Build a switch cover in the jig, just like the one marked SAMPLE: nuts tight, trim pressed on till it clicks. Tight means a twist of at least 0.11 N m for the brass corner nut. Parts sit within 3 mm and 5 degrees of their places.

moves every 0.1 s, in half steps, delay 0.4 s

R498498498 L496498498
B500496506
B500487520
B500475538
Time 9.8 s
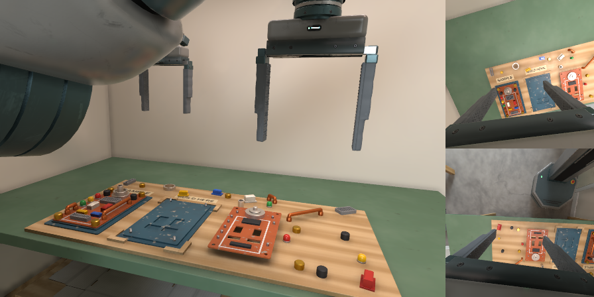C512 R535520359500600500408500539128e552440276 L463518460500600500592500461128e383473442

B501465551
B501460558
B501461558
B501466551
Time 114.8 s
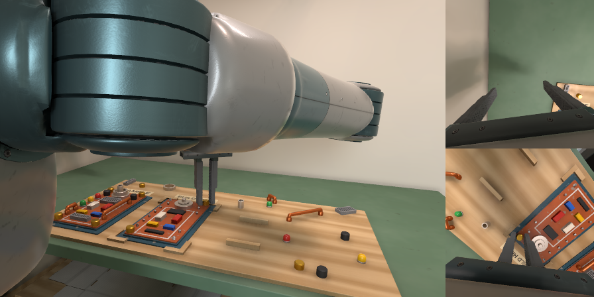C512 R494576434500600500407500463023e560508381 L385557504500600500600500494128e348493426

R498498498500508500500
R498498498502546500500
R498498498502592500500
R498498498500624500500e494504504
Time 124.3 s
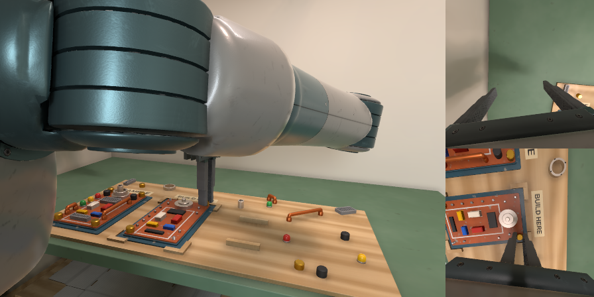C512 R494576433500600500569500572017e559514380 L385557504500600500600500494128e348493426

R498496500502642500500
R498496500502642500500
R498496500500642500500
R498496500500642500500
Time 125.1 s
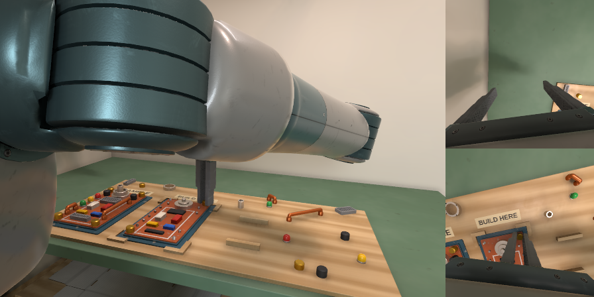C512 R494576434500600500565500424017e559519380 L385557504500600500600500494128e348493426

R500496498500572500500
hold
hold
hold
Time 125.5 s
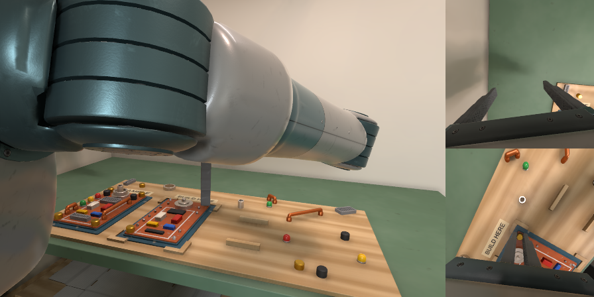C512 R494576434500600500487500401017e558521380 L385557504500600500600500494128e348493426

hold
R500496498500500500515
R500496498500500500507
hold
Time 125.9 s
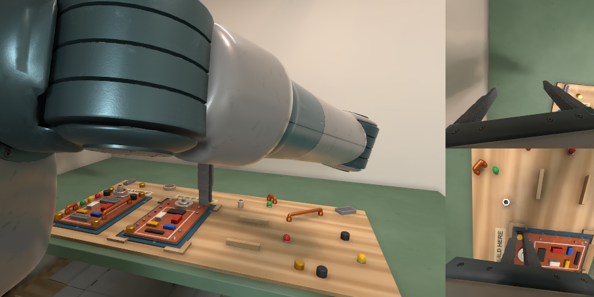C512 R494576434500600500466500406017e558521380 L385557504500600500600500494128e348493426

hold
R498500498500492500500
R498500498500454500500
R498498498500410500500
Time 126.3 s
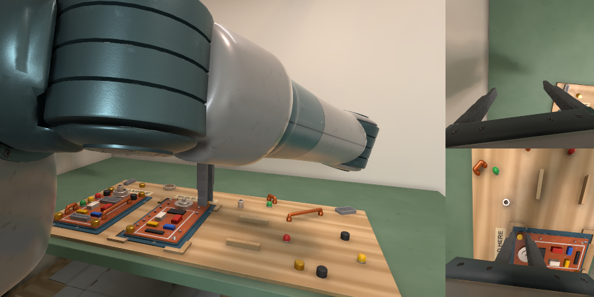C512 R494575434500600500466500406024e558521380 L385557504500600500600500494128e348493426

R500498498500376500500
R500498498500362500500
R500498498500360500500
R500498498502358500500
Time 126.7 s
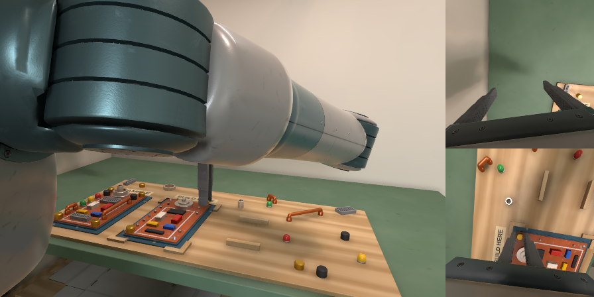C512 R494576434500600500480500402024e558521380 L385557504500600500600500494128e348493426

R500498498502358500500
R500498498502358500500
R500498498500358500500e500482504
R500498498500358500500
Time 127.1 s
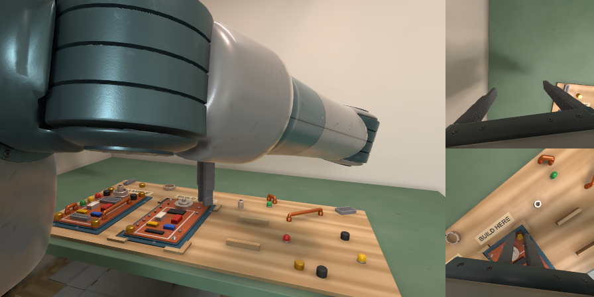C512 R494575434500600500564500423024e559518380 L385557504500600500600500494128e348493426

R500498498500358500500
R500498498500358500500
R498498498500358500500
R498498498500358500500
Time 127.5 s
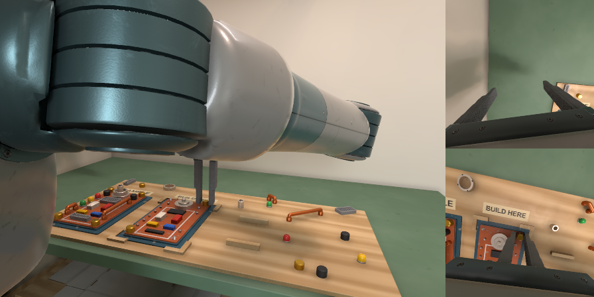C512 R494576434500600500600500496024e559516380 L385557504500600500600500494128e348493426

R500498498500358500500
R500498498500358500500
R500496498500360500500
R498496498500360500500e496484506
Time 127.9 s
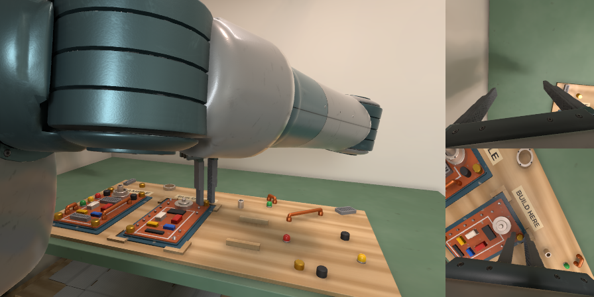C512 R494576434500600500570500572024e559514380 L385557504500600500600500494128e348493426

R498498498500358500500
R500498498500358500500
R500498498500358500500
R500498498500358500500
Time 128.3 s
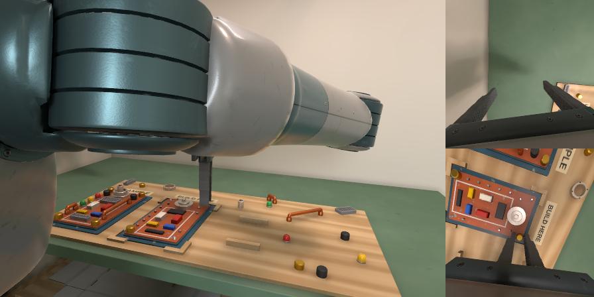C512 R494575434500600500494500600024e560512380 L385557504500600500600500494128e348493426

R500498498500358500500
R500498498500358500500
R500498498500358500500
R500498498500366500500
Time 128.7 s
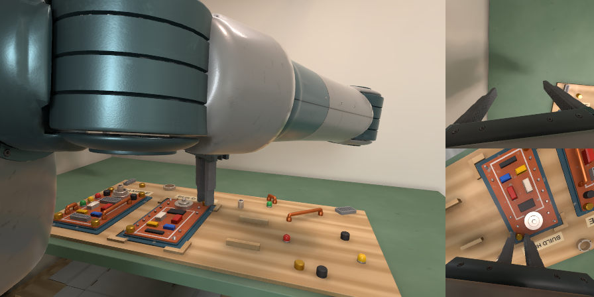C512 R494575434500600500422500562024e560510380 L385557504500600500600500494128e348493426

R500498498500404500500
hold
hold
R500498498500496498477
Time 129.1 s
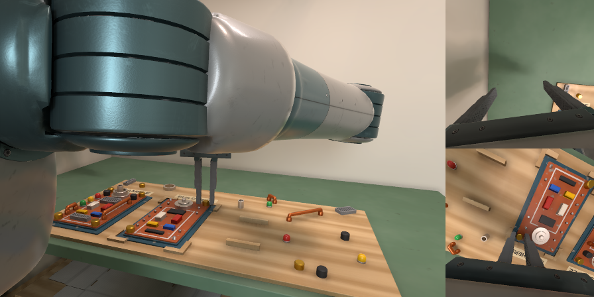C512 R494575434500600500401500484024e560509380 L385557504500600500600500494128e348493426

hold
R498498498
hold
R498498498502508500500
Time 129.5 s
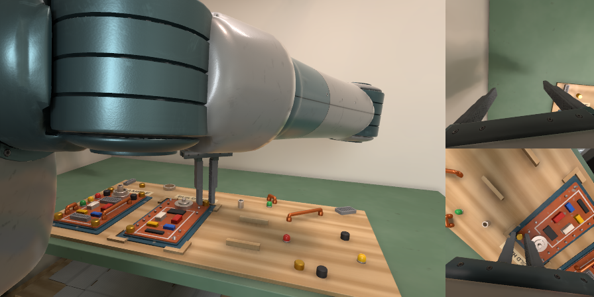C512 R494575434500600500407500463017e560509381 L385557504500600500600500494128e348493426

R498498498502548500500e498498502
R498498498502592500500
R498498498500624500500
R498498498500636500500
R498498498500640500500
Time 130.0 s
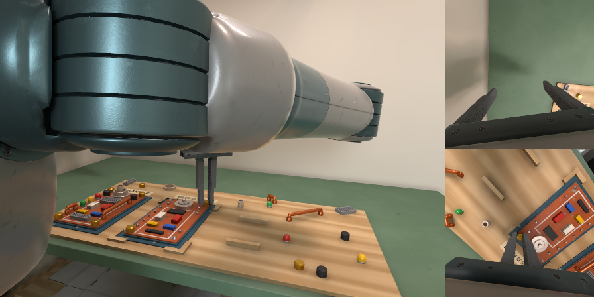C512 R494575434500600500406500465017e560508381 L385557504500600500600500494128e348493426

R498498498500642500500
R498498498500642500500
R498498498500642500500e496510502
R498498498500642500500
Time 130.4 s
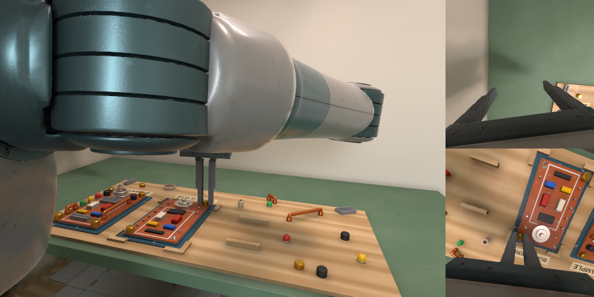C512 R494576434500600500406500534017e560510380 L385557504500600500600500494128e348493426

R498498498500642500500
R498498498500642500500
R498498498502642500500
R498498498502642500500
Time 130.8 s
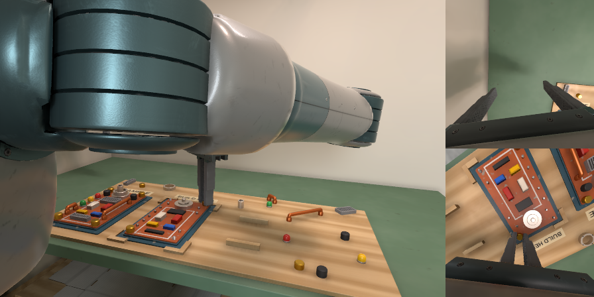C512 R494576434500600500462500593017e560511380 L385557504500600500600500494128e348493426

R498498498502642500500e496508502
R498498500502642500500
R498496500502642500500
R498496500502642500500
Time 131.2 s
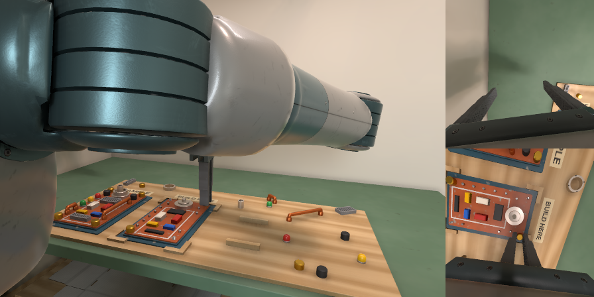C512 R494576434500600500544500590017e560513380 L385557504500600500600500494128e348493426

R498496500502642500500
R498498500502642500500
R498498500502642500500
R498496500500642500500
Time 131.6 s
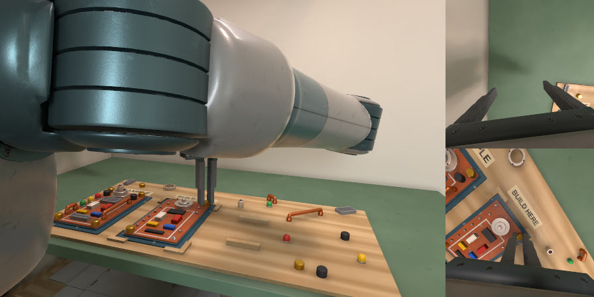C512 R494576434500600500596500528017e559515380 L385557504500600500600500494128e348493426

R498496500500642500500e494510502
R498496500500642500500
R498496500500642500500
R500496498500642500500
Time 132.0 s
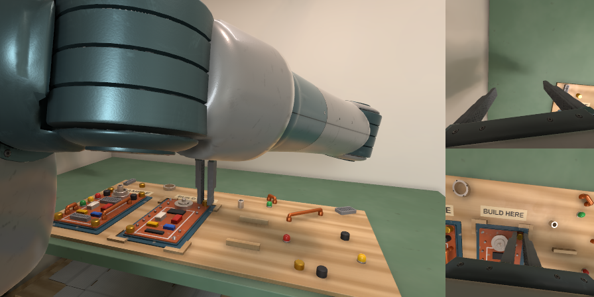C512 R494576434500600500585500447017e559518380 L385557504500600500600500494128e348493426

R500496498500634500500
R500496498500596500500
hold
R498496498500518500500
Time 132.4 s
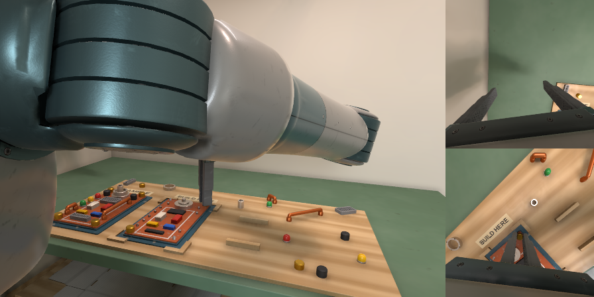C512 R494576434500600500518500402017e558520380 L385557504500600500600500494128e348493426

hold
hold
hold
R500498498500500500515
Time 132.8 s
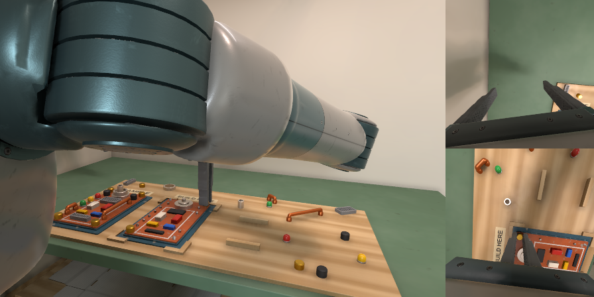C512 R494576434500600500467500406017e558521380 L385557504500600500600500494128e348493426

R500498498500500500507
hold
R500498498
R500498498500476500500
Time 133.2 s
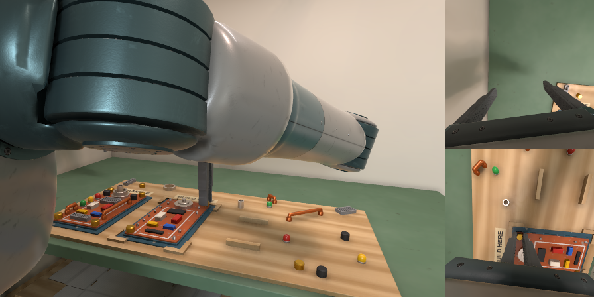C512 R494576434500600500466500406025e558521380 L385557504500600500600500494128e348493426

R500498498500432500500
R500498498500394500500
R500498498500372500500
R500498498500366500500
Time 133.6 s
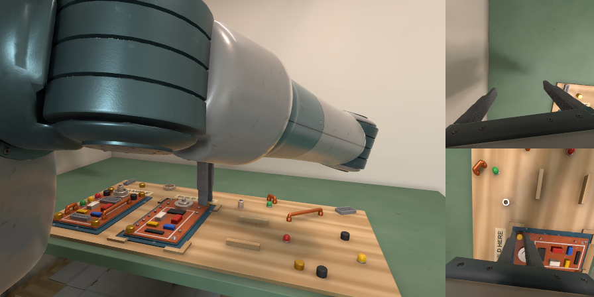C512 R494576434500600500469500405024e558521380 L385557504500600500600500494128e348493426

R498498498500364500500
R498498498500364500500e502482504
R500498498500364500500
R500496498500364500500
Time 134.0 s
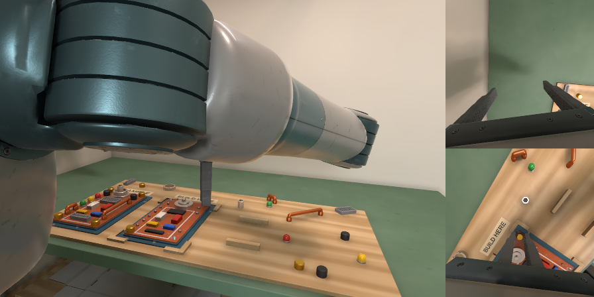C512 R494576434500600500535500406024e558519380 L385557504500600500600500494128e348493426

R500498498500364500500
R500498498500362500500
R500498498500362500500
R500498498500364500500
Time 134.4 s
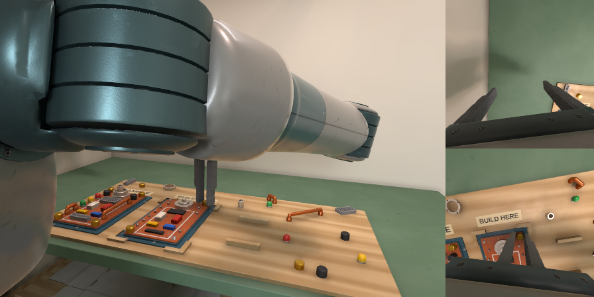C512 R494576434500600500592499460024e559516380 L385557504500600500600500494128e348493426

R500498498500364502500
R500498498500364502500
R500498498500362500500e498486504
R498498498500364500500
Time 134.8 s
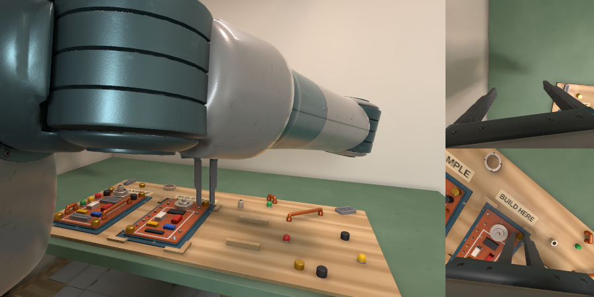C512 R494576434501600500592499539024e559515380 L385557504500600500600500494128e348493426

R498496498500364500500
R498498498500364500500
R500498498500362500500
R500498498500362500500
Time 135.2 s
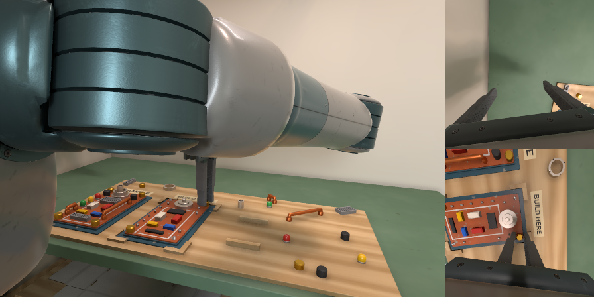C512 R494575434500600500536500593024e560512380 L385557504500600500600500494128e348493426

R500498498500364500500
R500498498500388500500
R500498498500430500500
hold
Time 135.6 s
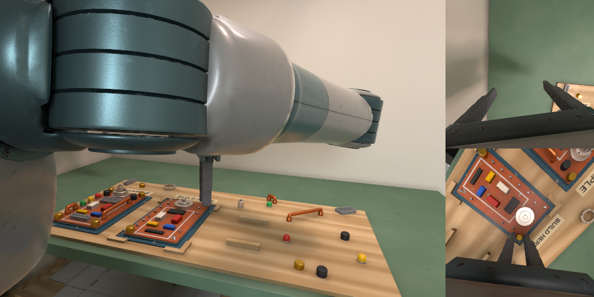C512 R494576434500600500457500590024e560511380 L385557504500600500600500494128e348493426

hold
R500498498500498500493
hold
hold
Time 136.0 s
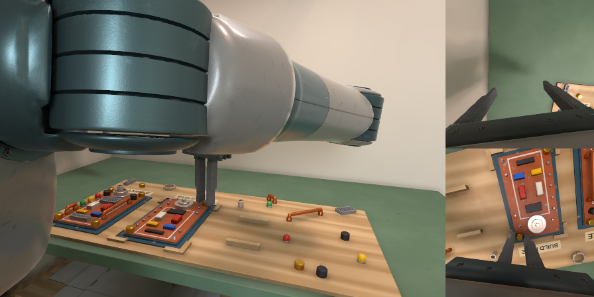C512 R494575434500600500419500559024e560510380 L385557504500600500600500494128e348493426

R498498498500502500493
hold
R498498498500500500493
R498498498500522500500
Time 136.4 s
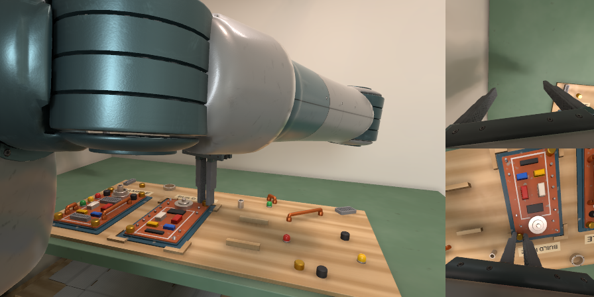C512 R494575434500600500418500558018e560510380 L385557504500600500600500494128e348493426

R498498498500564500500e498500502
R498498498500602500500
R498498498500624500500
R498498498500630500500
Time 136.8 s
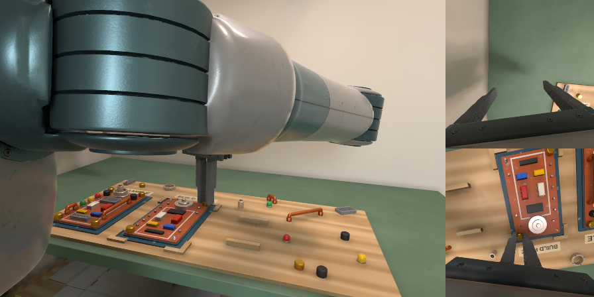C512 R494575434500600500420500560017e560510380 L385557504500600500600500494128e348493426

R498498498500632500500
R498498498500632500500
R498498498500632500500
R498498498500632500500
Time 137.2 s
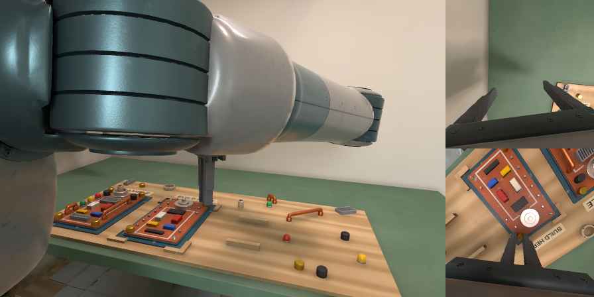C512 R494575434500600500473500596017e560511380 L385557504500600500600500494128e348493426

R498498498500632500500
R498498498500632500500e496508502
R498498498500630500500
R498498498500630500500
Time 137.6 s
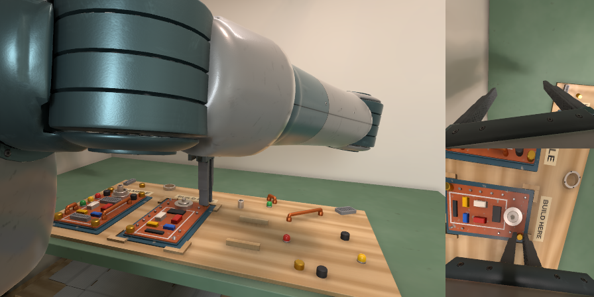C512 R494576434500600500549500587017e560513380 L385557504500600500600500494128e348493426

R498498498502632500500
R498498498502632500500
R498498498502632500500
R498498498500632500500
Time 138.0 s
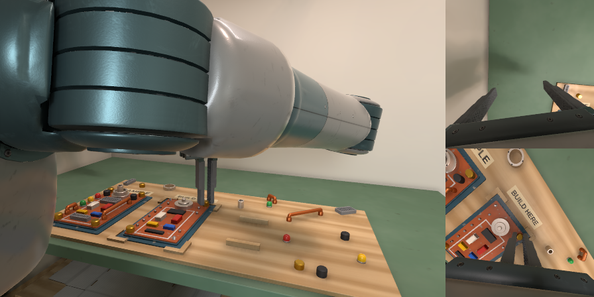C512 R494576434500600500596500529017e559515380 L385557504500600500600500494128e348493426

R498496498500632500500
R498496498500632500500e494512502
R498496498500632500500
R498496498500632500500
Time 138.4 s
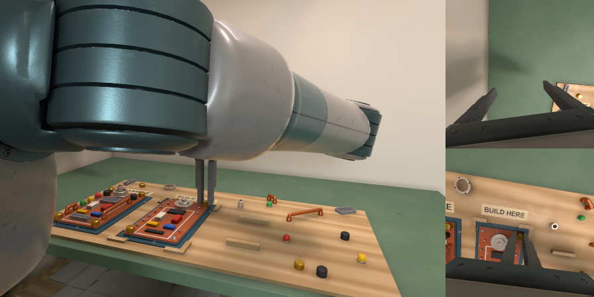C512 R494576434500600500588500453017e559517380 L385557504500600500600500494128e348493426

R498496500500632500500
R500498500500610500500
R500498498500570500500
hold
